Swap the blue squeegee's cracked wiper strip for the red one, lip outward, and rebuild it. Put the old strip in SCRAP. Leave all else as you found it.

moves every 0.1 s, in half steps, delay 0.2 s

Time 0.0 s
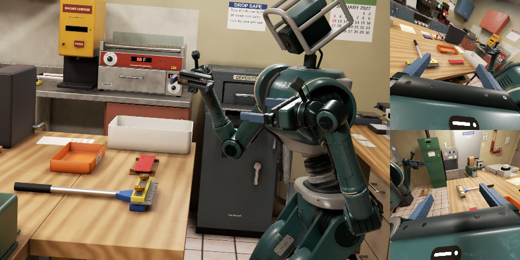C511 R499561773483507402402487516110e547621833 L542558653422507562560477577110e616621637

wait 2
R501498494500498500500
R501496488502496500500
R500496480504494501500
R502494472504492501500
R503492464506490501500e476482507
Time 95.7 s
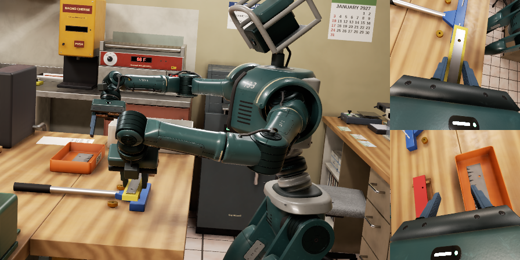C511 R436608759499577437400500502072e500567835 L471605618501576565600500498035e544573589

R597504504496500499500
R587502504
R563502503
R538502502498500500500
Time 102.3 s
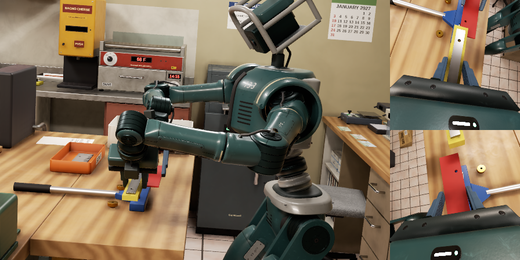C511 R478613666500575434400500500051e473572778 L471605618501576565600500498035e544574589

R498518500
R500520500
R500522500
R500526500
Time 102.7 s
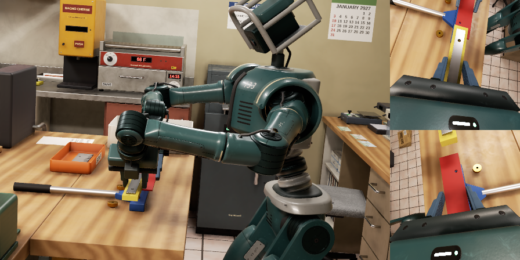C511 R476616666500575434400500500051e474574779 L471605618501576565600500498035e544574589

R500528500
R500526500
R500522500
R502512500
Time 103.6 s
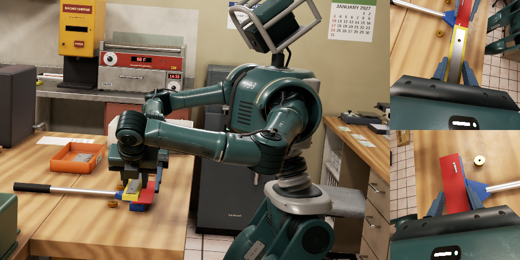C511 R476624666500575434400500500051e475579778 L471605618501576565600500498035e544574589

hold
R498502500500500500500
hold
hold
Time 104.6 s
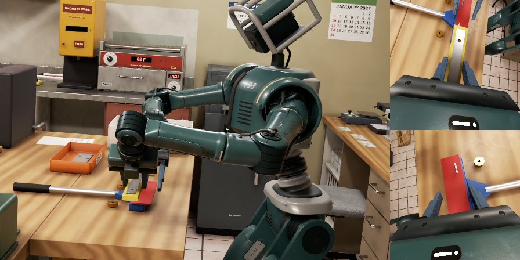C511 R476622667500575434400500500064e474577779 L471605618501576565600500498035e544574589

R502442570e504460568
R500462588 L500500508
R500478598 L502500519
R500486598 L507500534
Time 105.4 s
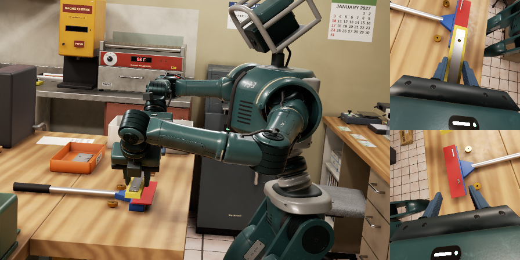C511 R476604699500575434400500500064e481568810 L472606625501576565600500498035e546574589

R500488596 L516504581
R500490588e566486567 L516504581
R500492578 L516506581
R500492557 L516506581
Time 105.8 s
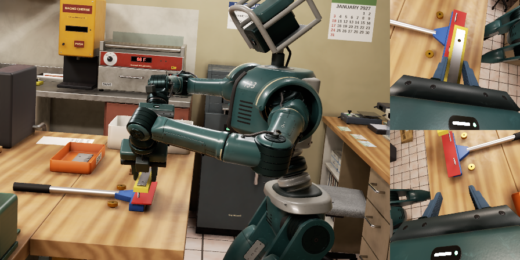C511 R476601720500575434400500500064e495567830 L476607643501576565600500498035e547575589

R499496535 L516504579
R499498514 L514502568
R499500504 L510502557
L506502540e487500503
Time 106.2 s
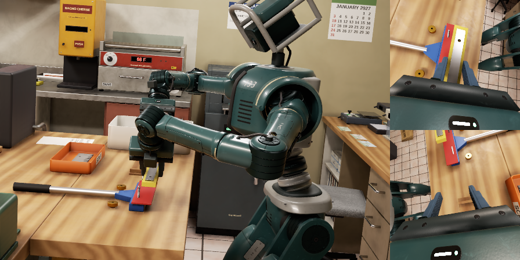C511 R476599733500575434400500500064e505565839 L479608661502576565600500498035e544577590

L505502524
L502500511
hold
hold
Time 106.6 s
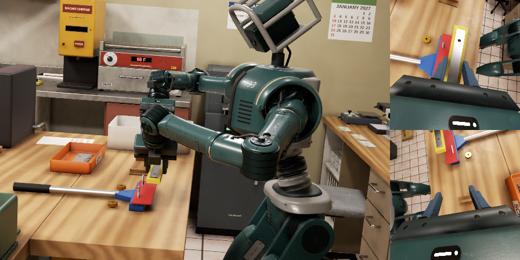C511 R476599734500575434400500500064e506565839 L481609670501576565600500498035e541578591

hold
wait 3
L492500500
L480502500
L465506499
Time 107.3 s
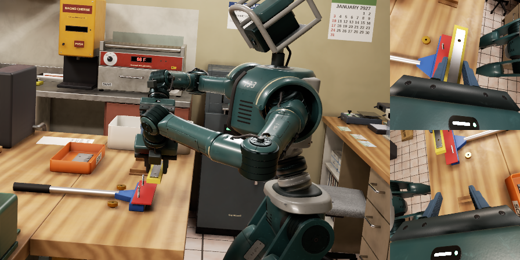C511 R476599734500575434400500500064e506565839 L481609671502576565600500498035e541578591

L455510499
L463512500
L478514499
L490514500
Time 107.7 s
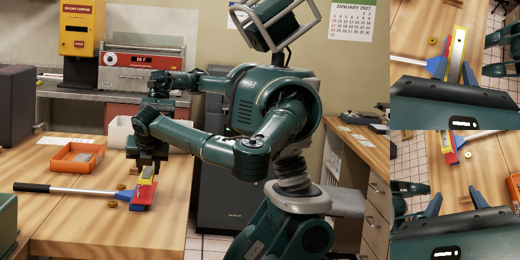C511 R476599734500575434400500500064e506565839 L474610670502575566600499498035e536580594

L498516500
L500518500
L500520500
L500522500
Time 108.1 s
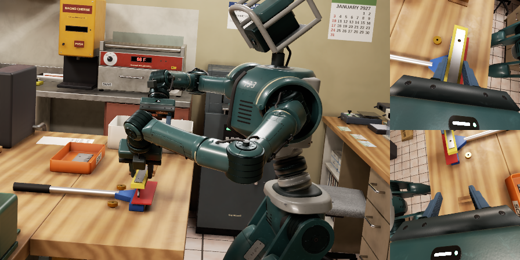C511 R476599734500575434400500500064e506565839 L471614671502576565600500498035e534581595

L500526500
L500526500
L500520500
L500510500
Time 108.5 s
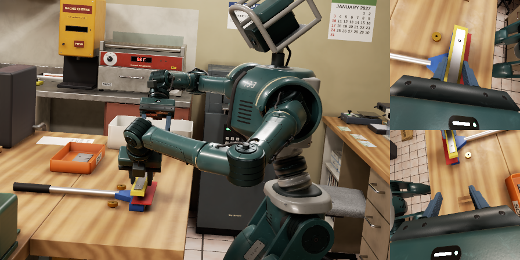C511 R476599734500575434400500500064e506565839 L471619671502576565600500498035e534583596

hold
hold
hold
hold
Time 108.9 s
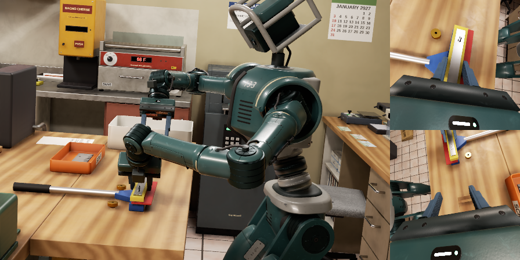C511 R476599734500575434400500500064e506565839 L471622671502576565600500498035e534584596

L500500500500500500513
hold
hold
hold
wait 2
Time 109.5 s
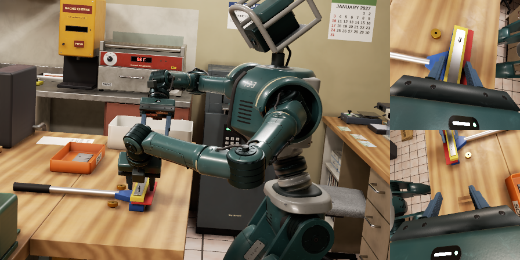C511 R476599734500575434400500500064e506565839 L471622671501576565600500498048e534584596

L500486500499494496500
L500470498499486487496
L495454493495468474500
L488448487488450461500
L481464475475434452500
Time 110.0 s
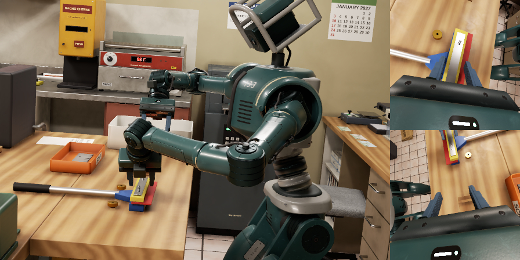C511 R476599734500575434400500500064e506565839 L471617670501576565600493506044e534583596

L474486466466420446500
L469498461462412449500
L470500459460410455500
L470500459461406463500
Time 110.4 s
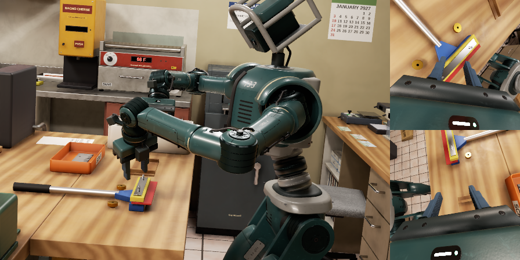C511 R476599734500575434400500500064e506565839 L466611664501587549573467559044e529576597

L470502459461402469500
L473506462464400476500e472474517
L475510464467396483500e474478517
L479518471474394488500e481490514
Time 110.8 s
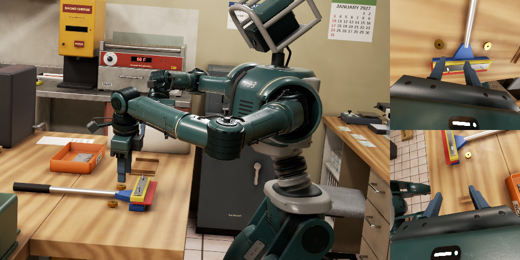C511 R476599734500575434400500500064e506565839 L460611655500598521506479598044e521570601

L484526478479396492500
L489532485485400495500
L494534491492410498500
L497530495496434501500
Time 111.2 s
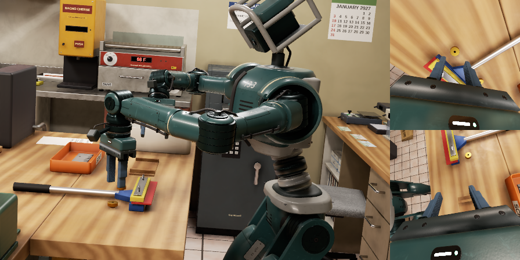C511 R476599734500575434400500500064e506565839 L456616649500600503433498574044e516567604

L500520500498460500500
L500508502500480500500
L500502500
hold
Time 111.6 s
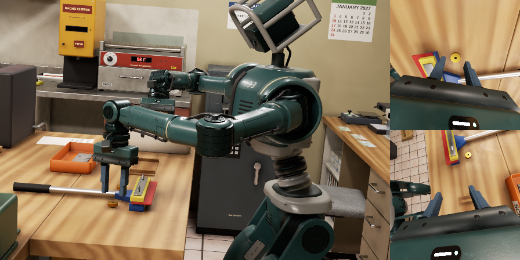C511 R476599734500575434400500500064e506565839 L455621649500600500408500538044e515570605

hold
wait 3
L500508500500502500493
L500518500500504500500
L498528500500506500500
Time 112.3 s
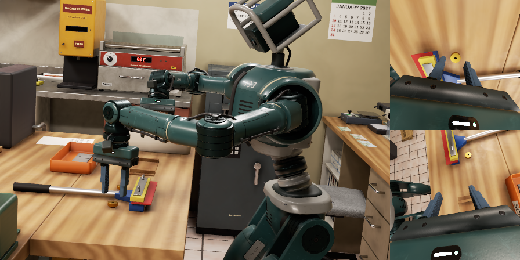C511 R476599734500575434400500500064e506565839 L455621648500600500407500538044e516570605

L498532500500506500500
L500528500
L500522500
hold
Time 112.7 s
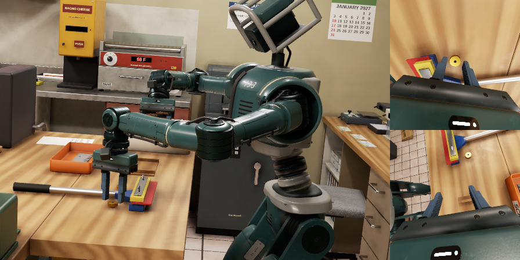C511 R476599734500575434400500500064e506565839 L455627648500600500409500541037e516572605

hold
L500500500500500500482
hold
hold
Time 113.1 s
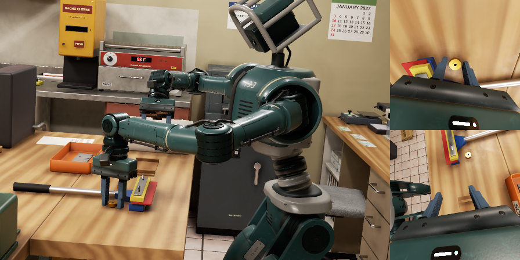C511 R476599734500575434400500500064e506565839 L455630648500600500409500541037e516574605

hold
hold
hold
L500488500500498500490
L500470500500496500500
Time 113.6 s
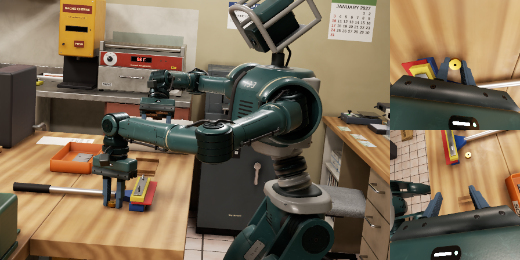C511 R476599734500575434400500500064e506565839 L455630648500600500409500541026e516574605

L500444500500492500500
L502424500500486500500
L515410505500480500500
L534416511500476500500
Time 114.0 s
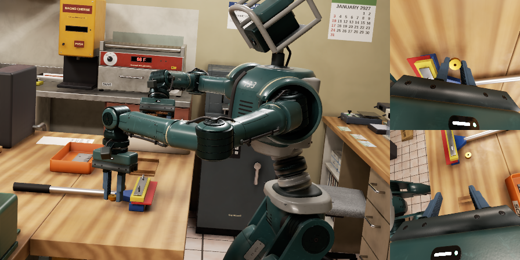C511 R476599734500575434400500500064e506565839 L455623648500600500408500538026e516571605

L556444518500476500500
L569476523500478498500
L557494518500484498500
L536500512500490498500e512494490
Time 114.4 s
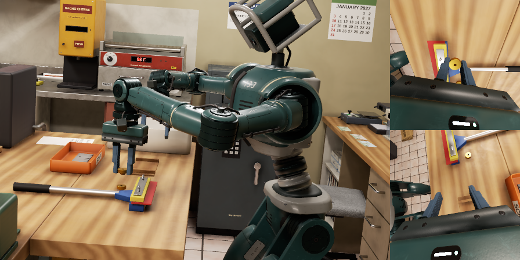C511 R476599734500575434400500500064e506565839 L462606651499600500402499522026e518565602

L517502506
hold
hold
hold
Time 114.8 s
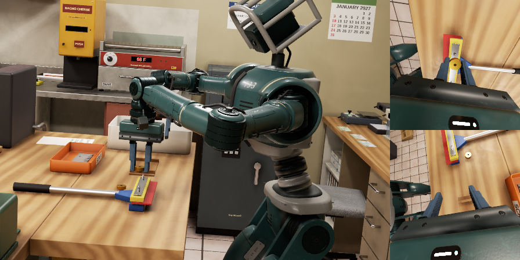C511 R476599734500575434400500500064e506565839 L471606653500600500401500514026e521564600

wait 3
L500510500
L500520502
L500532500500500502500
L500538500500498502500
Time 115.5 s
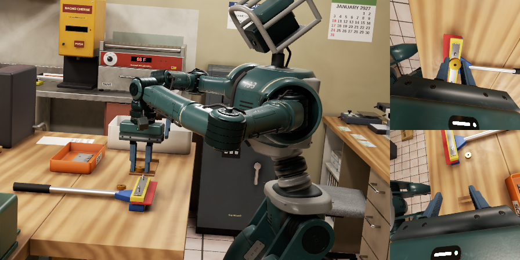C511 R476599734500575434400500500064e506565839 L471607654501600500401501514026e521565600

L500530500500490500500
L500518500500482500500
L500514500500478500500
L500514500500476500500
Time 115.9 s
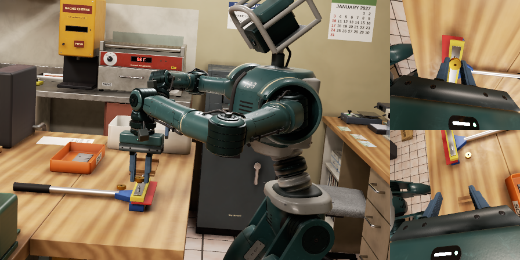C511 R476599734500575434400500500064e506565839 L471614654500600500401500511026e522568600

L500514500500474500500
L500512500500478500500
L500512500500484500500
L500510500500490500500
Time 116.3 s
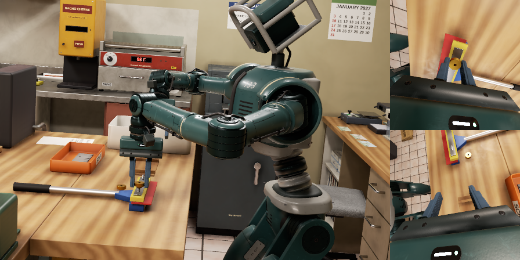C511 R476599734500575434400500500064e506565839 L471617654500600500400500493026e522569600

hold
L500504500500498500500
hold
hold
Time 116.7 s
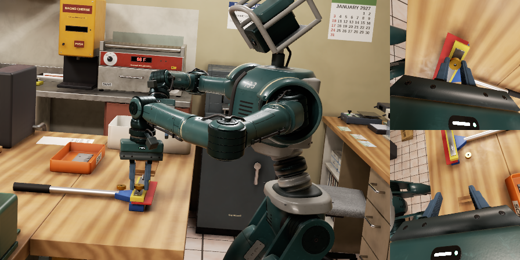C511 R476599734500575434400500500064e506565839 L471618654500600500401500484026e522570600

L500504500500548500500
L500504500500598500500
L500504500500616500500
L500504500500616500500
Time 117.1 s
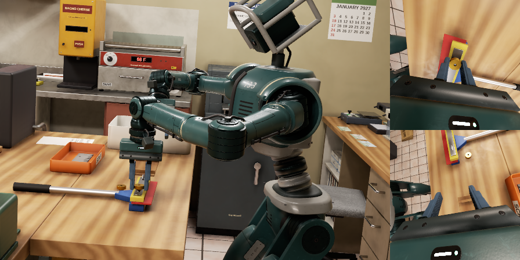C511 R476599734500575434400500500064e506565839 L471618654500600500400500509026e522570600

L500504500500618500500e503492496
L500504500500618500500
L500504500500616500500
L500504500500618500500
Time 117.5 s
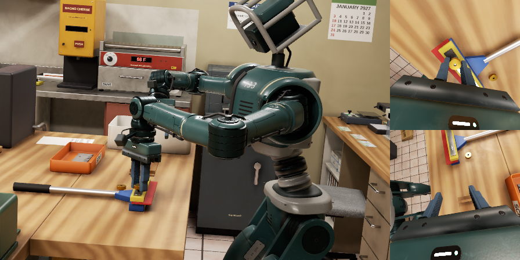C511 R476599734500575434400500500064e506565839 L471618654500600500442500581026e522569599

L500504500500616500500
L500504500500618500500
L500504500500618500500e498492502
L500504500500616500500
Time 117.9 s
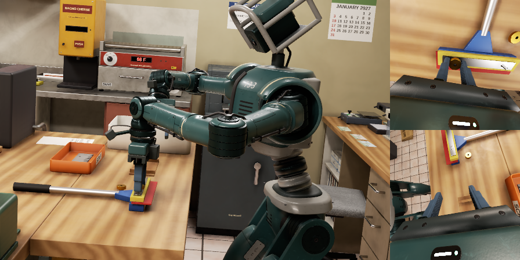C511 R476599734500575434400500500064e506565839 L471618654500600500525500597026e523568599

L500504500500618500500
L500504500500618500500
L500504500500618500500
L500506500500618500500
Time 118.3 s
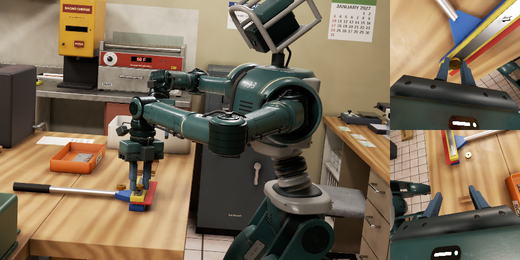C511 R476599734500575434400500500064e506565839 L471618653500600500590500543026e523567599

L500506500500618500500
L500506500500618500500e498492502
L500506502500616500500
L500506500500618500500
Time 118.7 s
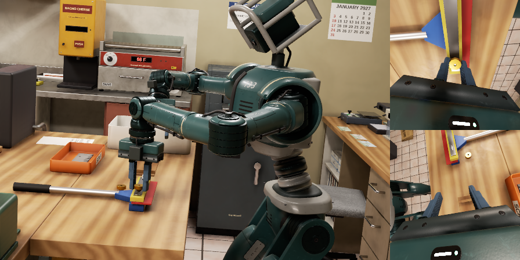C511 R476599734500575434400500500064e506565839 L471618653500600500591500459026e522567599

L500506500500618500500
L500506500500618500500
L500506500500618500500
L500506500500610500500
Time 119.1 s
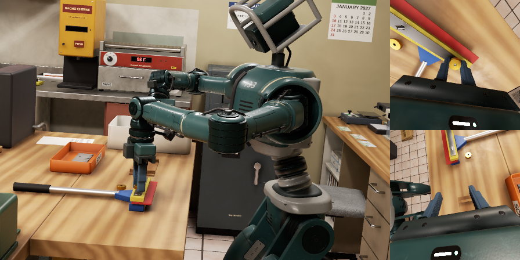C511 R476599734500575434400500500064e506565839 L471618654500600500527500404026e522566599

L500506500500570500500
L500506500500526500500
hold
hold
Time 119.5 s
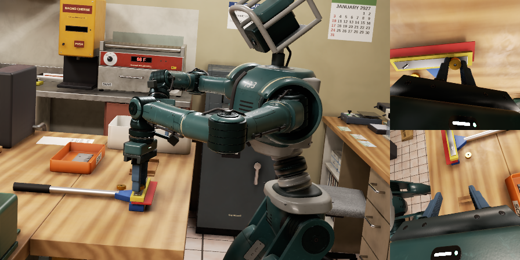C511 R476599734500575434400500500064e506565839 L471618654500600500465500406026e522566599

L500506500500502500511
hold
hold
hold
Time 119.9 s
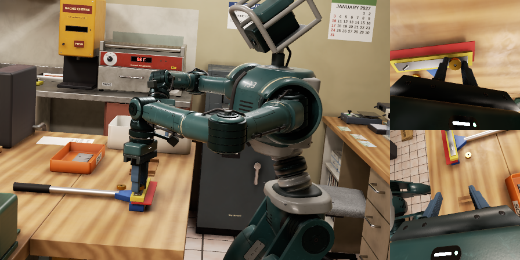C511 R476599734500575434400500500064e506565839 L471619654500600500464500407036e522566599

L500498500500474500500
L500498500500428500500e498494502
L500500500500396500500
L500500500500388500500
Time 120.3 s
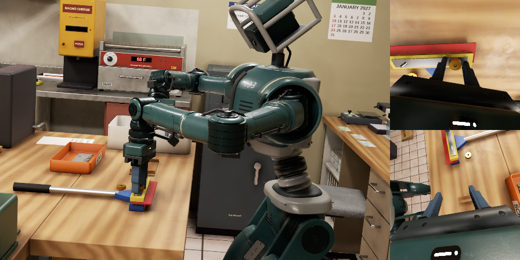C511 R476599734500575434400500500064e506565839 L471619654500600500480500402037e522567599

L500500500500386500500
L500500500500386500500
L500500500500386500500
L500500500500386502500
